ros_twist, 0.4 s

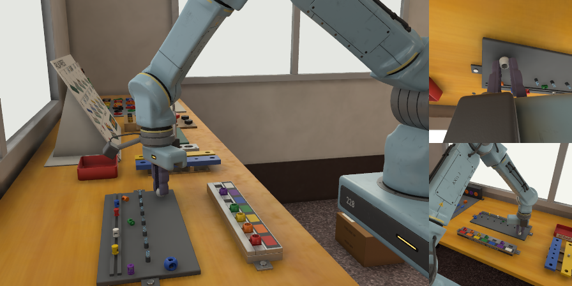R 566 -126 29, 0 0 -100, -41 91 0, 13. Base. Camera 626 693 321, -20 -95 -24, -98 21 -1

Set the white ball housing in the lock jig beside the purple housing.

twist: {linear: {x: -0.005, y: 0.001, z: 0.017}, angular: {x: 0.00, y: 0.00, z: 0.04}}
gripper: {position: 0.000}
cmd_vel: {linear: {x: 0.000, y: 0.000}, angular: {z: 0.000}}
